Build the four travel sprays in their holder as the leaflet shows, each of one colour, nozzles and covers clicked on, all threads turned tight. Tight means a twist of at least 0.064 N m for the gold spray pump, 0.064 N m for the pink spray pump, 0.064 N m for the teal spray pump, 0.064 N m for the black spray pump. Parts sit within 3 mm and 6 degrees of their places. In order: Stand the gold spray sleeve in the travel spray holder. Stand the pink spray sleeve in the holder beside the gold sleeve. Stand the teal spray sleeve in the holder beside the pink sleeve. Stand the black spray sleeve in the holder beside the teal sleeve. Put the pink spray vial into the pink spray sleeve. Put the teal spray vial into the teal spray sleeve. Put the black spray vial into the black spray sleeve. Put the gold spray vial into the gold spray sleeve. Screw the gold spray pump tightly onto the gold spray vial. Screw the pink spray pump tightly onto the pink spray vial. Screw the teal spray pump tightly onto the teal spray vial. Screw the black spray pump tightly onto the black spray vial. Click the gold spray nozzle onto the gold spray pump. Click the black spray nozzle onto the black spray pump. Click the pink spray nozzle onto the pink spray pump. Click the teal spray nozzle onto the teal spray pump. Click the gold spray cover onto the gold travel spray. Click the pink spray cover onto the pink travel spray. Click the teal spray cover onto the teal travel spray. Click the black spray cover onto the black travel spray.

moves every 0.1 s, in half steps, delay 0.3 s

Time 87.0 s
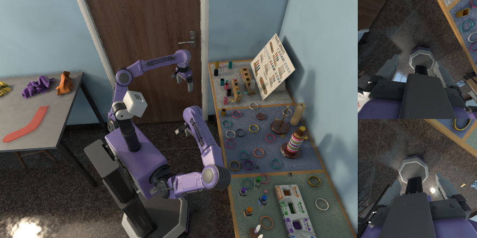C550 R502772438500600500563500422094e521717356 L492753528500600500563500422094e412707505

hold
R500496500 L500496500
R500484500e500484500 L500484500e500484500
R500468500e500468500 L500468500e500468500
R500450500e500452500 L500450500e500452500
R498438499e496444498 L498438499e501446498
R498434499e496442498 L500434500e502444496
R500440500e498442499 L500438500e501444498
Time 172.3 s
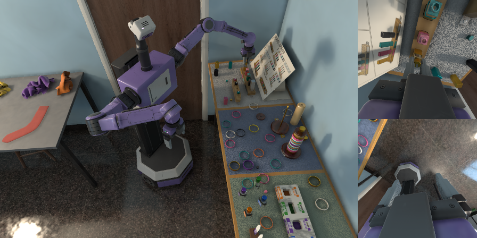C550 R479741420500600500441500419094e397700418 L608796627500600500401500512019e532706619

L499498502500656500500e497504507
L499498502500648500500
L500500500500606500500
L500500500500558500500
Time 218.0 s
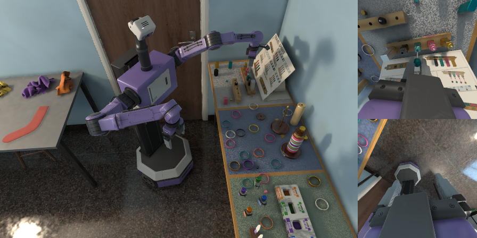C550 R479741420500600500441500419094e397700418 L609777598500600500533500594018e538698561

L497556501
L500568500
L500572500
L500564500
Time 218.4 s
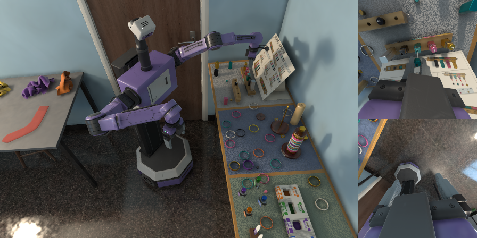C550 R479741420500600500441500419094e397700418 L609781598500600500533500595019e539700560

L500550500e512528494
L500534500500508500500
L500518500500550500500
L500508500500598500500
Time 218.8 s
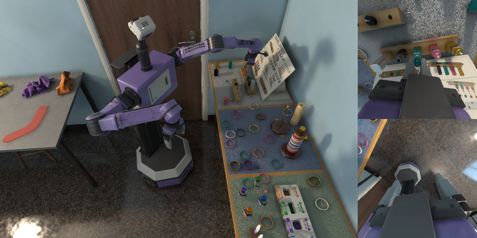C550 R480741420500600500441500419094e397700418 L609791598500600500533500594019e541704561

L500502500500634500500e498488513
L498500499500650500500
L498500499500654500500
L500500500500656500500
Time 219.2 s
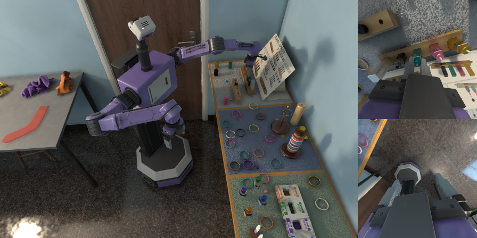C550 R479741420500600500441500419094e397700418 L609795598500600500561500579019e542705562

L498500499500656500500e497486521
L500500500500656500500
L498500499500656500500
L498500499500656500500
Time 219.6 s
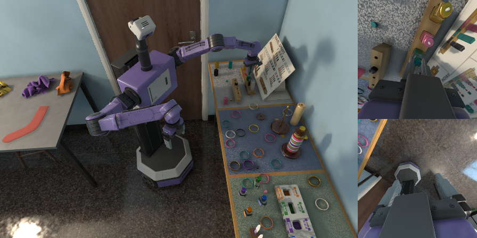C550 R479741420500600500441500419094e397700418 L609795598500600500599500515019e542703564

L498500499500656500500
L500500500500656500500e497484534
L500500500499656502500
L500500500499656502500
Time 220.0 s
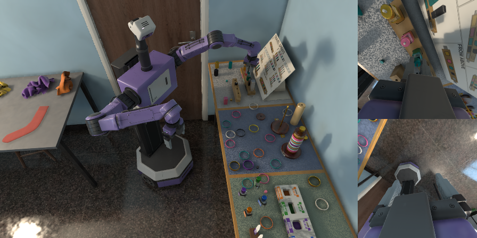C550 R479741420500600500441500419094e397700418 L609796598500600500565500424019e541699570

L500500500500656500500
L500500500500654500500
L500500500500654500500e494490546
L500500500500654500500
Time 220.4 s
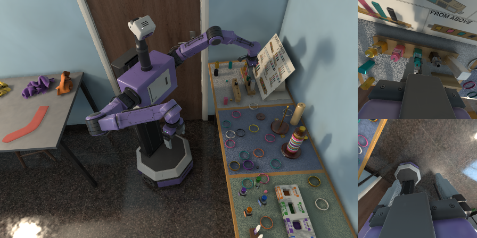C550 R479741420500600500441500419094e397700418 L609796598500600500482500402019e540697576

L500500500500656500500
L498500499499656502500
L498500499499656502500
L500500500499656502500e491504556
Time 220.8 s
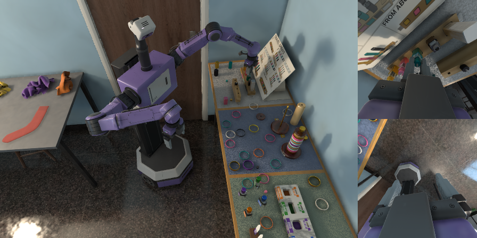C550 R479741420500600500441500419094e397700418 L609796598500600501418500443019e539696582

L500500500500656500500
L500500500500654500500
L500500500500654500500
L500498500500646500500
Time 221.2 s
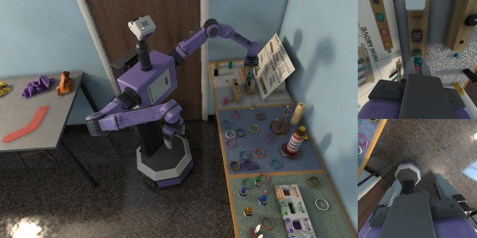C550 R479741420500600500441500419094e397700418 L609796598500600500408500539019e538696594

L500498500500606500500
L500498500500558500500
hold
hold
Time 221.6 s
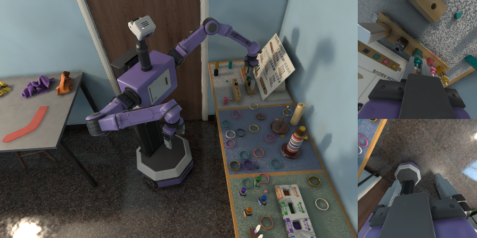C550 R479741420500600500441500419094e397700418 L609796598500600500470500595019e536698604

hold
L498500499
hold
hold
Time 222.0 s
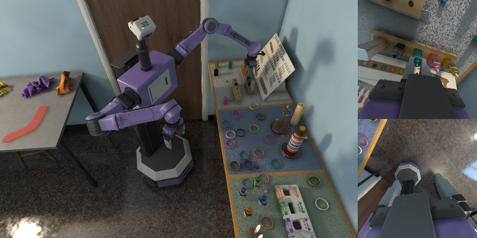C550 R479741420500600500441500419094e397700418 L609795598500600500485500599019e536699605

L500500500500500500510
hold
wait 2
L500500500500474500500
L498500499500426500500
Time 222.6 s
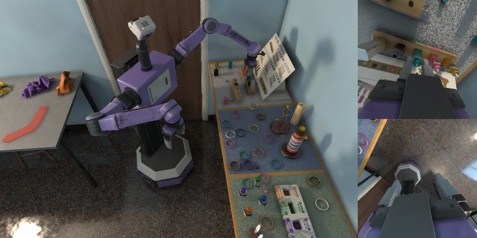C550 R479741420500600500441500419094e397700418 L609796598500600500485500599029e536699605

L498500499500382500500
L498498499500356500500
L500498500498346499500
L500498500498344499500e509490434
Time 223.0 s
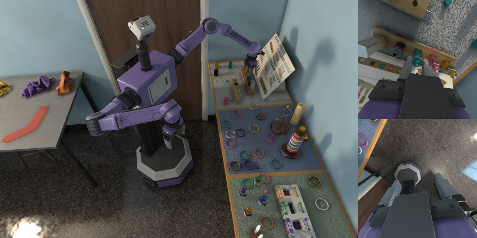C550 R479741420500600500441500419094e397700418 L609796598500600500472500596029e536698603

L500500500500344500500
L500500500500346500500
L500500500500346500500
L500498500500346500500
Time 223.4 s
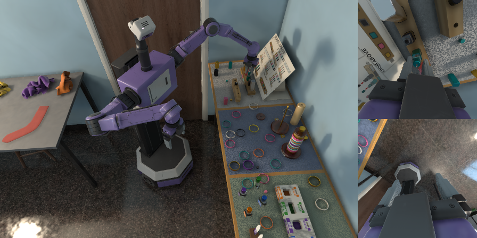C550 R479741420500600500441500419094e397700418 L609796598500600500405500532029e538695591

L500500500500344500500
L500500500500344500500
L500500500500344500500
L500498500500346500500e505514452
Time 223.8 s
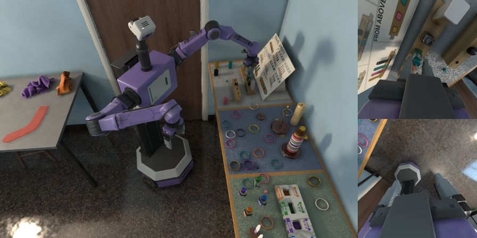C550 R479741420500600500441500419094e397700418 L609796598500600500415500447029e539696581

L500500500500346500500
L501500498500346500500
L501500498498344499500
L501500498498344499500
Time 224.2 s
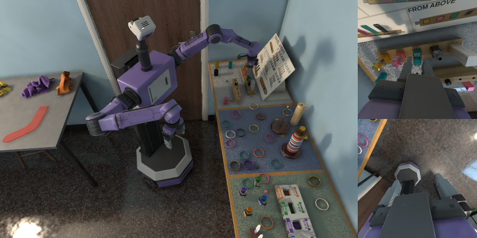C550 R479741420500600500441500419094e397700418 L609796598500600500489500401029e540698574

L500500500500344500500e504518464
L500500500500346500500
L500500500500346500500
L500500500500344500500
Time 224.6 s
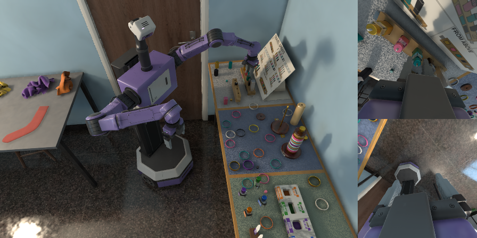C550 R479741420500600500441500419094e397700418 L609796598500600500562500421029e541700569

L500498500500344500500e501518474
L500500500500344500500
L500500500501344498500
L500500500500344500500
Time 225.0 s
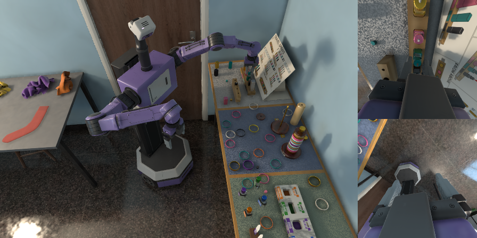C550 R479741420500600500441500419094e397700418 L609796598500600500600500510029e542704564

L499500502500372500500e501512483
L500498500500420500500
L500500500500464500484
hold
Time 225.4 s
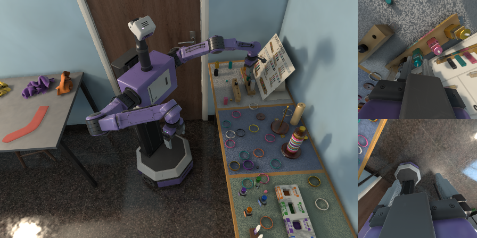C550 R479741420500600500441500419094e397700418 L609796598500600500564500577029e542706561

hold
hold
L500500500500528500500
L500500500500574500500
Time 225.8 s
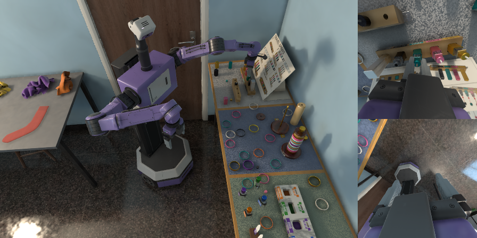C550 R479741420500600500441500419094e397700418 L609796598500600500533500595019e542707560

L500500500500618500500e498490513
L500500500500644500500
L500500500500654500500
L500500500500656500500e498484519
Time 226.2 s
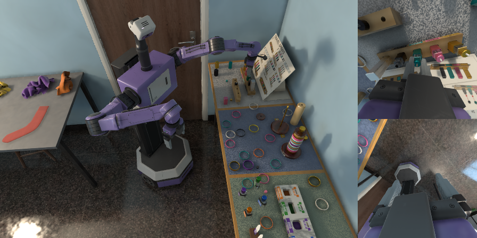C550 R479741420500600500441500419094e397700418 L609796598500600500545500589019e542706560

L500500500500656500500
L500500500500656500500
L501500498500656500500e497484525
L498500499500656500500
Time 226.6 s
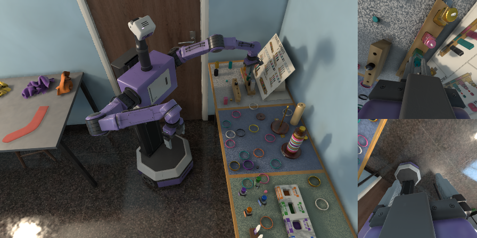C550 R479741420500600500441500419094e397700418 L609796598500600500597500525019e542704563

L498500499500656500500
L498502499499656502500e495484533
L500502500499654502500
L500502500499654502500
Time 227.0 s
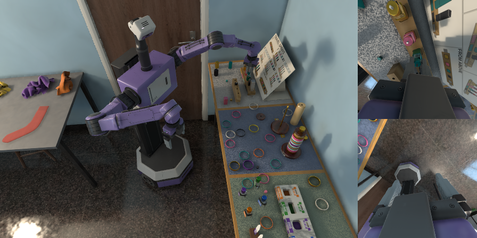C550 R479741420500600500441500419094e397700418 L609796598500600501573500432019e541700568

L500502500499654502500
L500502500500656500500e494486541
L498502499500656500500
L500502500500656500500
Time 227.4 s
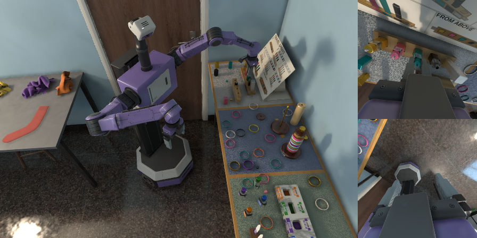C550 R479741420500600500441500419094e397700418 L609796598500600500504500400019e541698573

L500502500499656502500
L500502500499656502500
L500502500499656502500e494498555
L500502500500654500500
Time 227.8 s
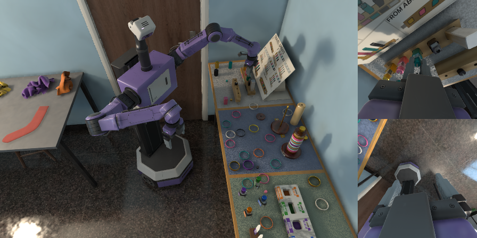C550 R479741420500600500441500419094e397700418 L609796598500600501418501443019e539696583

L500502500500654500500
L500502500500654500500
L500502500499656502500
L500502500499656502500
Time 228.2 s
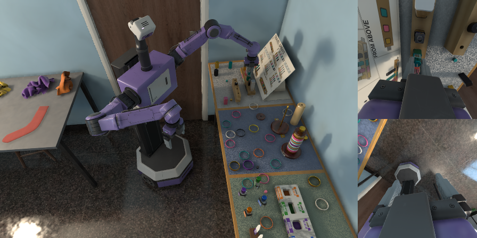C550 R479741420500600500441500419094e397700418 L609796598500600500404500528019e538696592

L500500500500630500500e493514548
L500500500500582500500
hold
hold
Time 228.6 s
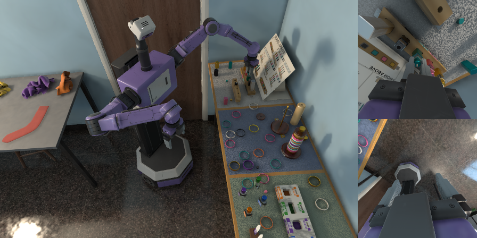C550 R479741420500600500441500419094e397700418 L609796598500600500452500588019e537697600

hold
hold
L500500500498500499510
hold
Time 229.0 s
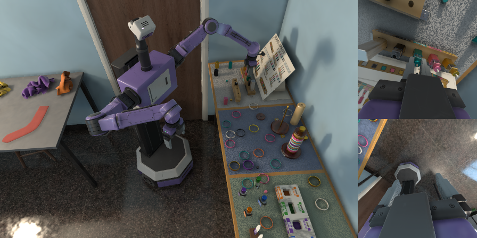C550 R479741420500600500441500419094e397700418 L609796598500600500486500599019e537698603

hold
hold
L500500500500490500500
L500500500500450500500
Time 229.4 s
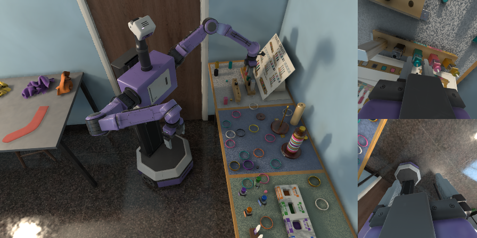C550 R479741420500600500441500419094e397700418 L609796598500600500486500599029e536698604

L500500500500402500500
L500500500500366500500
L498500499500350500500
L498498499500346500500
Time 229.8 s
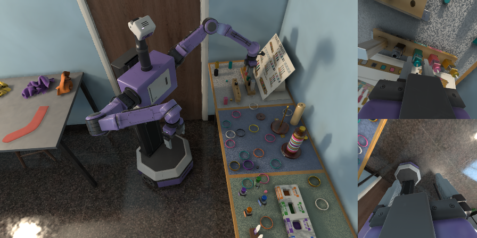C550 R479741420500600500441500419094e397700418 L609796598500600500479500598029e537698603

L500498500500344500500
L500500500500344500500
L500500500500346500500e509502438
L500500500500346500500
